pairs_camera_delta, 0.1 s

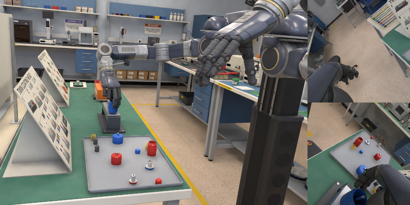R -178 3 1232, -8 96 26, 44 26 -86, 46, tips 15 16 124, 24 77 125, 7 77 125, -10 40 66, -21 39 59. L 147 -46 559, -8 96 26, 96 0 28, 96, tips 15 12 123, 21 -106 124, 4 -106 125, -13 -107 122, -28 -104 102. Base. Camera 1314, 8 -96 -26

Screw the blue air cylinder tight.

R: position x=+0 y=+1 z=+0 grip=-2 thumb thumb_x=+0 thumb_y=+1 thumb_z=+0 index index_x=+0 index_y=-2 index_z=+0 middle middle_x=+0 middle_y=+0 middle_z=+0 ring ring_x=+0 ring_y=+0 ring_z=-1 little little_x=+0 little_y=+0 little_z=+0 | L: position x=+0 y=+0 z=+0 | base forward=+0 left=+0 turn_left=+0.0
